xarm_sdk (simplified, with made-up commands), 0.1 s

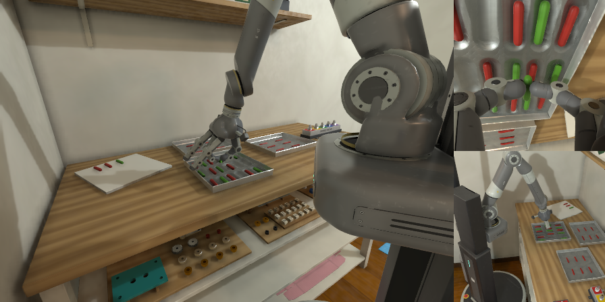R 480 -186 55, 30 -1 -96, 55 82 16, 4, tips 0 -17 158, 30 115 165, 0 11 160, -30 114 165. Base. Camera 177 454 332, 37 -87 -32, -92 -38 -3
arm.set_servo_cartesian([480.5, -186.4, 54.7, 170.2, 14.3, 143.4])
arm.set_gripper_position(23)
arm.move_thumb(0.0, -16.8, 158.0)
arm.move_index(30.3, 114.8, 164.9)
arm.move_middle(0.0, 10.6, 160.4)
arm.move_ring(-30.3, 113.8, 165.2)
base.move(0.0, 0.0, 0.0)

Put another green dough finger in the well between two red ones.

arm.set_servo_cartesian([429.6, -187.3, 48.6, 169.7, 12.9, 141.3])
arm.set_gripper_position(0)
arm.move_thumb(0.0, -15.5, 157.3)
arm.move_index(30.3, 115.4, 164.3)
arm.move_middle(0.0, 7.4, 159.4)
arm.move_ring(-30.3, 113.9, 165.1)
